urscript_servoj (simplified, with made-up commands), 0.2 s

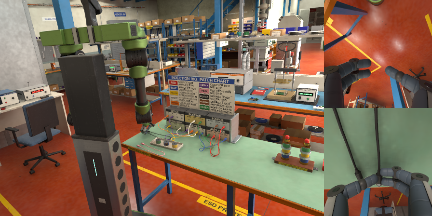R joints -27 2 77 -23 -41 -121, 503 -9 18, 7 26 -96, -97 24 0, 3, tips 0 -8 126, 12 12 129, -12 13 131. L joints 2 -18 116 -43 -99 -68, 372 319 135, 25 11 -96, -42 91 0, 27, tips 0 23 129, 12 -21 131, -12 -21 131. Torso joints 816. Base. Camera -1069 -805 838, 88 35 -33, 34 -94 -9
right: servoj([-0.4666, 0.0314, 1.3513, -0.4098, -0.7237, -2.1124])
right: rq_move(248)
right: set_thumb([0.000, -0.008, 0.126])
right: set_index([0.012, 0.012, 0.129])
right: set_middle([-0.012, 0.013, 0.131])
left: servoj([0.0321, -0.3136, 2.0259, -0.7492, -1.7317, -1.1829])
left: rq_move(200)
left: set_thumb([0.000, 0.023, 0.129])
left: set_index([0.012, -0.021, 0.131])
left: set_middle([-0.012, -0.021, 0.131])
set_torso([0.816])
set_base([0.000, 0.000, 0.0000])

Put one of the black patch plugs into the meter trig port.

right: servoj([-0.4865, -0.0084, 1.5411, -0.3885, -0.8856, -2.1188])
right: rq_move(255)
right: set_thumb([0.000, 0.004, 0.117])
right: set_index([0.012, 0.000, 0.123])
right: set_middle([-0.012, -0.002, 0.122])
left: servoj([0.0321, -0.3144, 2.0263, -0.7491, -1.7312, -1.1825])
left: rq_move(201)
left: set_thumb([0.000, 0.023, 0.130])
